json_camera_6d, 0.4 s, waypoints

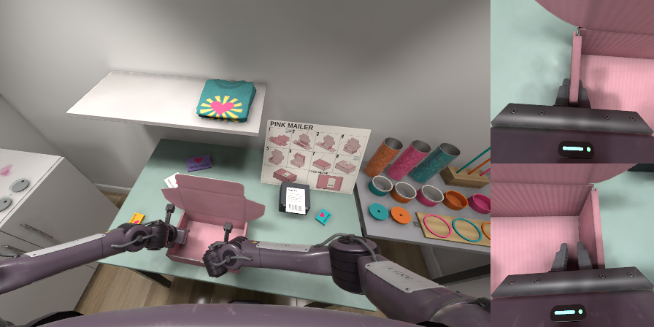R -32 309 790, 24 15 96, 97 2 -24, 16. L -252 274 824, 8 27 96, 98 15 -12, 10. Base. Camera 836, 0 -62 -78
{"right": {"position": [-0.032, 0.309, 0.790], "rotation": [0.054, -0.988, 0.142, 0.969, 0.018, -0.245], "gripper": 0.016}, "left": {"position": [-0.252, 0.274, 0.824], "rotation": [0.177, -0.952, 0.251, 0.981, 0.151, -0.120], "gripper": 0.010}, "base": [0.000, 0.000, 0.000]}

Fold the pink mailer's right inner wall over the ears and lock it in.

{"right": {"position": [-0.021, 0.319, 0.803], "rotation": [0.048, -0.988, 0.144, 0.965, 0.008, -0.262], "gripper": 0.020}, "left": {"position": [-0.265, 0.281, 0.832], "rotation": [0.181, -0.956, 0.231, 0.980, 0.155, -0.127], "gripper": 0.009}, "base": [0.000, 0.000, 0.000]}
